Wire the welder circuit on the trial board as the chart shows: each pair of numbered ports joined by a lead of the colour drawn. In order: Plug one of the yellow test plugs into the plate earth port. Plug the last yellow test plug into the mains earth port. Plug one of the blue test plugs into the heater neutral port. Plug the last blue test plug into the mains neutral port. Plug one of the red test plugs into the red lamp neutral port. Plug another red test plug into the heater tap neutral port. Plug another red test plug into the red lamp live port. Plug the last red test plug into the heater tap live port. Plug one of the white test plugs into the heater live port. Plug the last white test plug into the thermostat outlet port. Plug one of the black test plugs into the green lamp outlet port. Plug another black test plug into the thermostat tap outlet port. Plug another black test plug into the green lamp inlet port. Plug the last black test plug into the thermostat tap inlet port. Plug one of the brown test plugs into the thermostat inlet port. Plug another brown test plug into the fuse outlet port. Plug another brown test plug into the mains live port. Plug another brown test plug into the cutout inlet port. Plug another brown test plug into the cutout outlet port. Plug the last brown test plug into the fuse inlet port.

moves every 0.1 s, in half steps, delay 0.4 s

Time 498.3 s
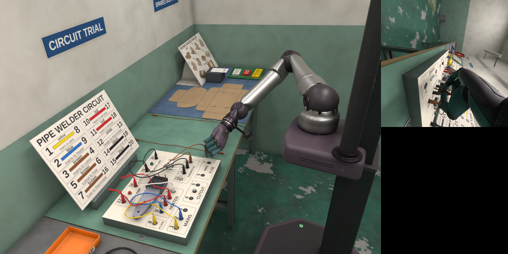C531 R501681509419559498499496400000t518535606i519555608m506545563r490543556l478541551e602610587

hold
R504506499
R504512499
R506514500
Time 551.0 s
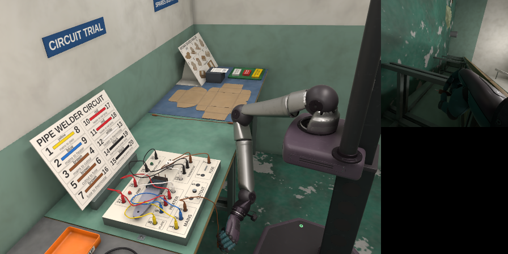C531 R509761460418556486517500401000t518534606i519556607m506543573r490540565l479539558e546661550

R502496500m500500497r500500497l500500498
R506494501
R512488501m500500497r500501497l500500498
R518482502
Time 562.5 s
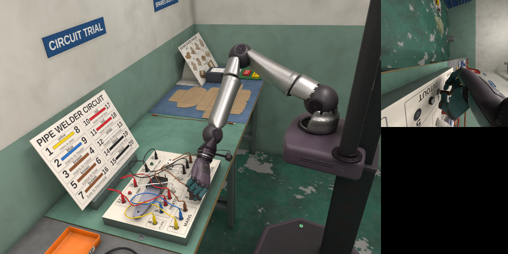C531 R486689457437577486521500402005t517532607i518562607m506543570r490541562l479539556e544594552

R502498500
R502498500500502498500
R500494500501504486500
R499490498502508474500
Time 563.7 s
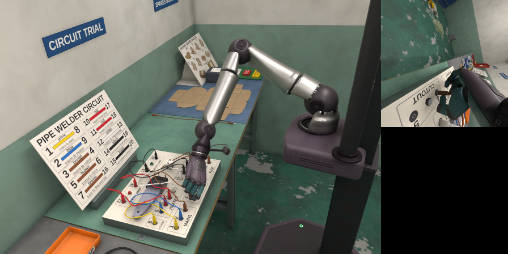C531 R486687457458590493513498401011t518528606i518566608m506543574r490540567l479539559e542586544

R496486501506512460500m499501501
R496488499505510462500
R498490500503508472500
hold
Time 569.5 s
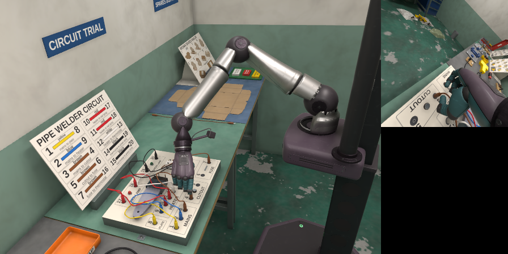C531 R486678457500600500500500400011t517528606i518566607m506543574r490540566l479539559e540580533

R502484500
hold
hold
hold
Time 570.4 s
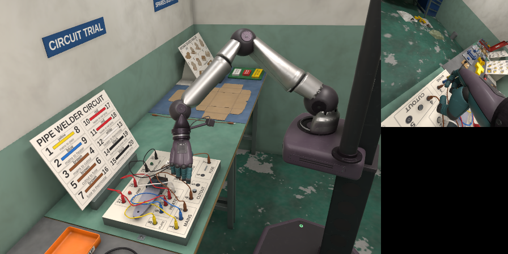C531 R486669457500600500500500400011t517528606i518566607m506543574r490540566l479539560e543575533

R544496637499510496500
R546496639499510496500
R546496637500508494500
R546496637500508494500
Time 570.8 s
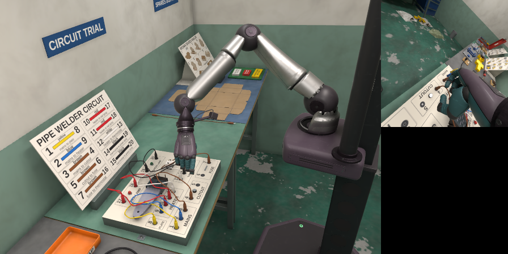C531 R491668474502600499496499400008t518530606i518564607m506543573r490540566l478539559e552573543

R544496639500508494500
R544496639500510494500
R546496639500510494500
R546496639499510496500
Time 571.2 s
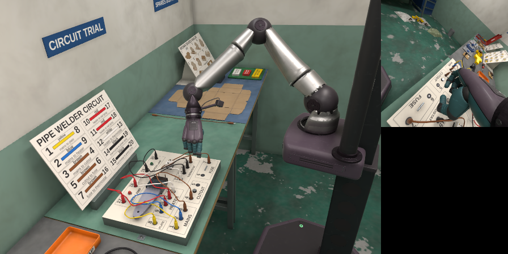C531 R498668497504600499490499400010t518529607i518565608m506543574r490540567l478539560e564571554

R546496639499510496500
R544496639499510496500
R544496639501510494500
R544496639501508494500
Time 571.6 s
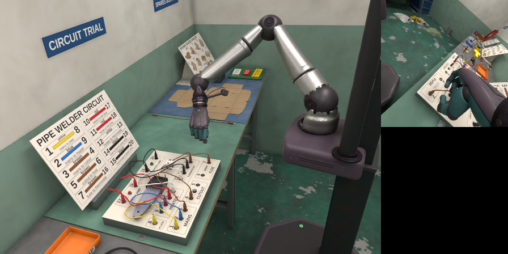C531 R505668520507600498485499401010t518529607i518565608m506543574r490540567l478539560e576570562

R544496637500508494500
R544496637500510494500
R544496637500510494500
R544496637501510494500
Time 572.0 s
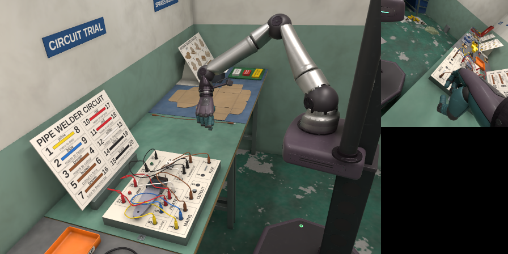C531 R512667543509600497479499402010t518529607i518565608m506543574r490540567l478539560e585571567

R546496637499510496500
R544496637499510496500
R544500637499508496500
R543510632501508494500
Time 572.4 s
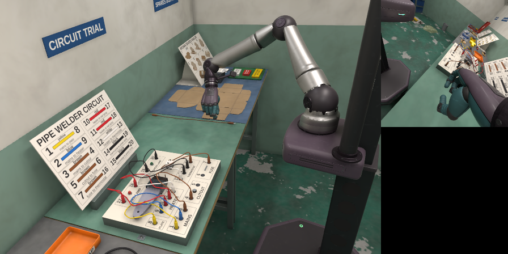C531 R520666566512599496473499404010t518529607i518565608m506543574r490540567l478539560e591575571

R542528622501508494500
R539556600
R533582574500504498500
R527600550500502498500
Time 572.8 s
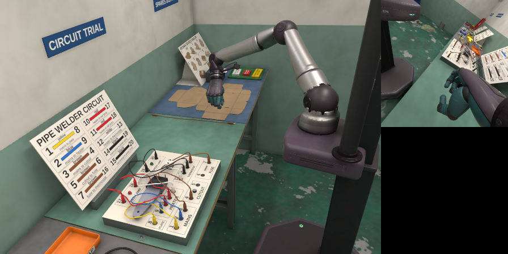C531 R527666589514599494468499405010t518529607i518565608m506543574r490540567l478539560e593582576

R521606532
R514594518
R512574511
R507544504
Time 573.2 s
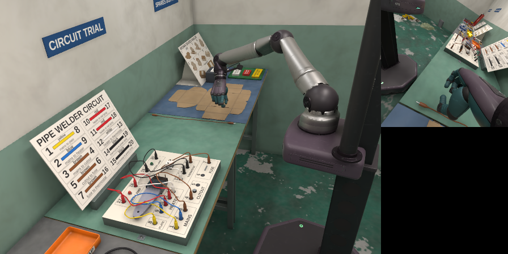C531 R533678604516598493465499406010t518529607i518565608m506543574r490540567l478539560e592593581

hold
hold
R500500498
hold
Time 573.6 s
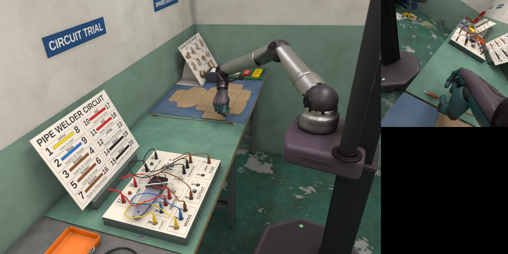C531 R535692606517598493465499406010t518529607i518565608m506543574r490540567l478539560e590602584

hold
hold
hold
R499498496
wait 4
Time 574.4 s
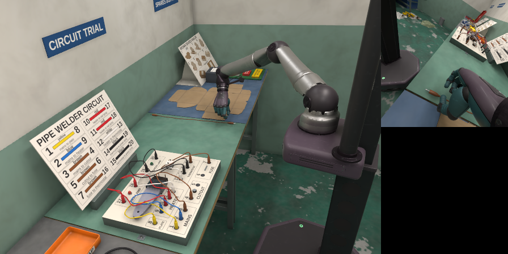C531 R535693607516598494465500406010t518529607i518565608m506543574r490540567l478539560e590603584

R505508495498498493500
R512518493496498484500
R517534490493496478500
R519542490492496473500
R515544491493496480500
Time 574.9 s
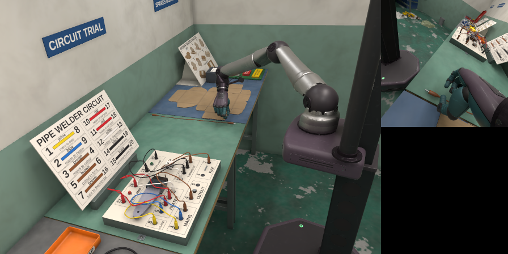C531 R535693606517598493465500406010t518529607i518565608m506543574r490540567l478539560e590603584

R510540494495498486500
R505530497
R504522499
hold
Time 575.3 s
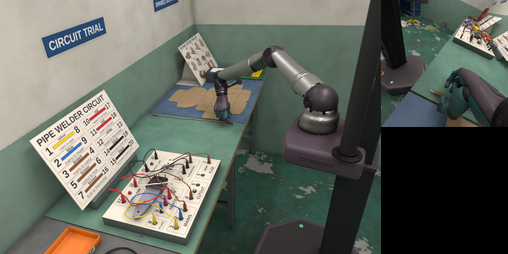C531 R538699605530595490467500405010t518529607i518565608m506543574r490540567l478539560e584610584

hold
hold
R502500500
R504500501
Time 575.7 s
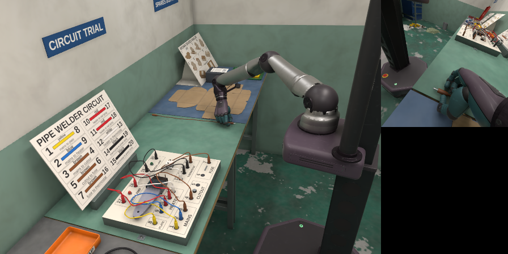C531 R539703605533594489468500405010t518529607i518565608m506543574r490540567l478539560e582614584

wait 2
Rt500499500
hold
Ri500500499
hold
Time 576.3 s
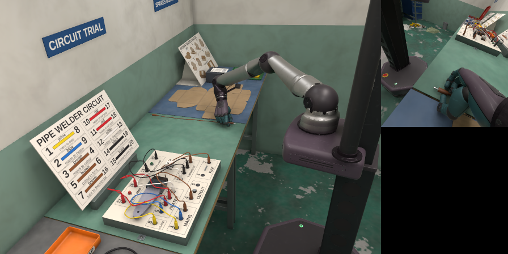C531 R539703605532594489468500405009t518530606i518565608m506543574r490540567l478539560e582614584

Rt500504500i501495500
Ri500496500
R500500498t500504500i500496500
Ri500495500
Rt500502500
Rt500498500i501495500
Rt500497500i501495500
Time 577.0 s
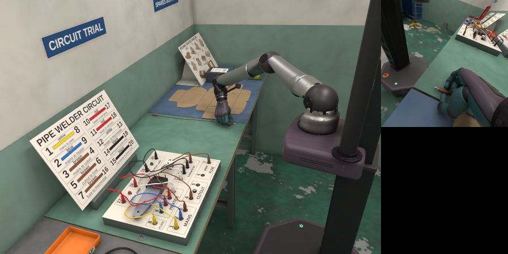C531 R539703605532594489468500405004t518533606i518561608m506543574r490540567l478539560e582614584

Rt500501499i500499499r500500499l500500499
Rt500506498i500498498m500500497r500500497l501500498
Rt501509497i501496497l501500497
R500496498m500500497r500500497
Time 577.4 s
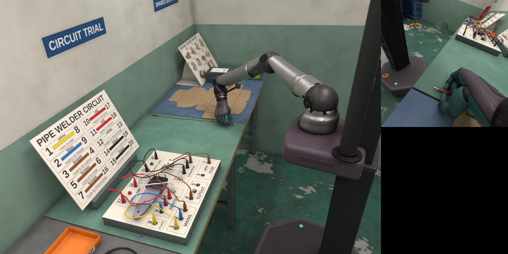C531 R539704605532594489468500405002t518532606i519555608m506543574r490540567l478539560e582614584

R500490498t500505498i501496498m500500497r500500497l501500497
R500482498t500502499i500497499m500500497r500500497
R502476499m500500497r500500497l500500498
R502472499m500500497r500500497l500500498
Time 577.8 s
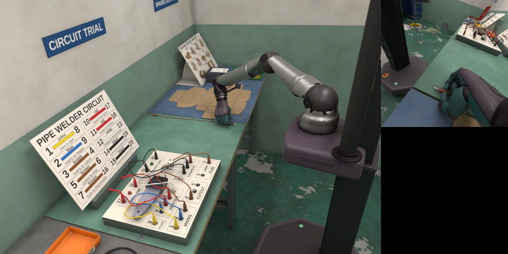C531 R539704605532594489468500405000t518535605i519556607m506543571r490540564l479539557e582614584

R502468499m500500497r500501498l500501498
R500472498
hold
Rm500501499r499501499
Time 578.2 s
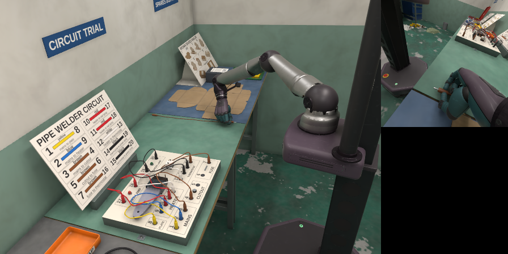C531 R539700605532594489468500405000t518535606i519556608m506543568r490540560l479539554e583612584

hold
hold
R505478497502500507500
R510456494505498514500
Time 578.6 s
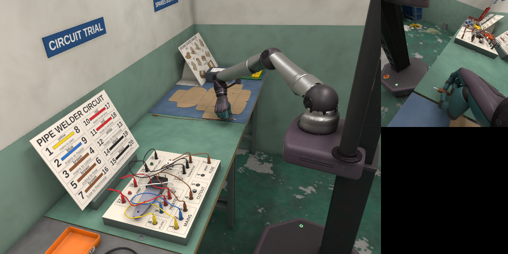C531 R539697605532594489468500405000t518535606i519556608m506544565r490541558l479541553e583609583

R516422494508498527500t500502499i500498499m500500501r500501500
R521398491510498533500
R525384490511498540500
R528378488512498542500t500503499i500497498
R526378488512498542500i501496498m500500499r500501499l500501499e606408465
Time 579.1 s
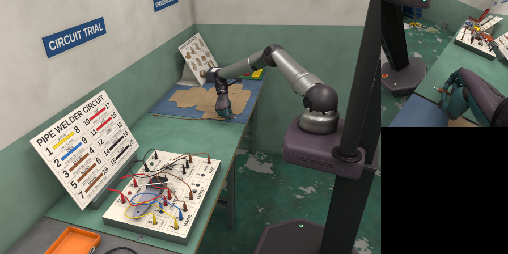C531 R540692605526596491469500405000t518535606i519556608m506544565r490541558l479541553e588602583

R525378490512498542500t501504499m500500498r500501498
R525380490512498542500t501505498i501495498m500501498l500501499
R525380490512498542500i501495497l500500499
R525380490512498542500l500500499
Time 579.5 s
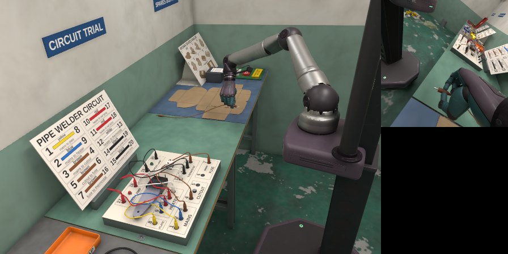C531 R543672604503600498470499405000t518535606i519556607m506544565r490542558l479541553e605584579

R526380488512498542500t500506497i501494497m500500499r500501499
R525382490512496542500
R525382490512496542500
R525382490513496540500
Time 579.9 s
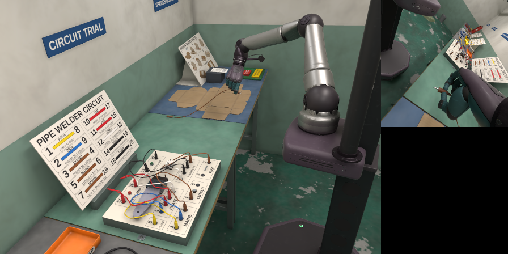C531 R546652603479598506471499404000t518535606i519555607m506545564r490543557l478542551e621572570

R523386489511498540500
R521402491510498535500
R510422494507498529500
R476446504506496526500
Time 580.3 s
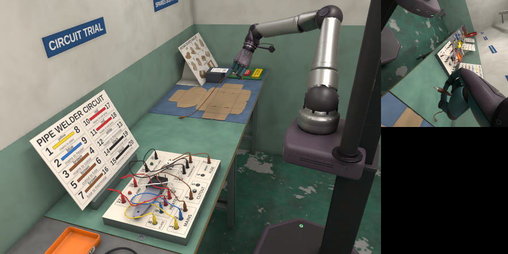C531 R549632602456589512473500404000t518535606i519555608m506545563r490543556l478542551e633564560

R439464514506494526500t501504499i501496498
R412474521505492528500t500502499i500497499m500500501r500499501l501500501
R401478525507492529500m500499502r500499502
R399478524507492531500m500499503l501499502
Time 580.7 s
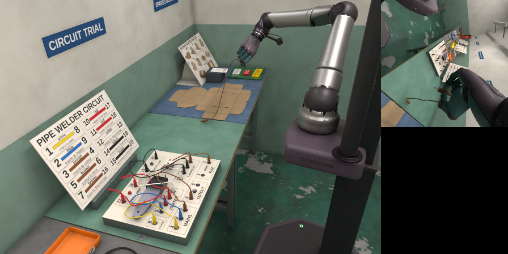C531 R550618601441579516474500403000t518535606i519555608m506545563r490543556l478542551e640562554

R401480525507492529500t501503499r500499502
R415482520506492524500m500500502
R434482517505494520500
R461476509
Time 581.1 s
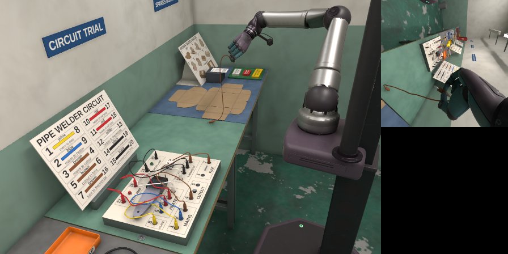C531 R534613605428568515479500402000t518535606i519555608m506544565r490542558l479541552e636568563

R483466502t500503499
R495460497l500500501
R499456496
R500458498
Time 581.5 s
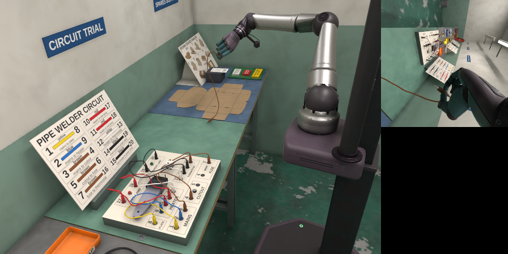C531 R521610609420558514483500402000t519535606i519555608m507544566r490542559l479541553e630574569

R500458498
R500470498
R501482496
hold
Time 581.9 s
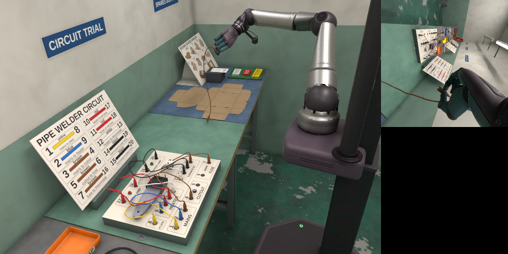C531 R521604609420558514483500402000t519535606i519555608m507544566r490542559l478541554e628572569

hold
hold
hold
Re507510506
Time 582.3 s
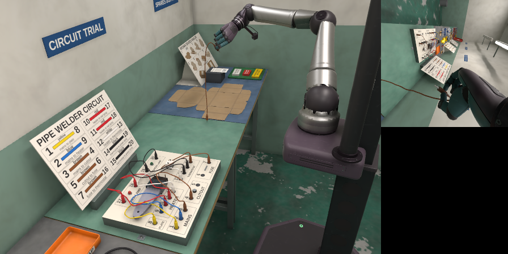C531 R521600609420558514483500402000t519535606i519555608m507544566r490542559l478541554e627571568

Re513524514
Re516530518
hold
hold
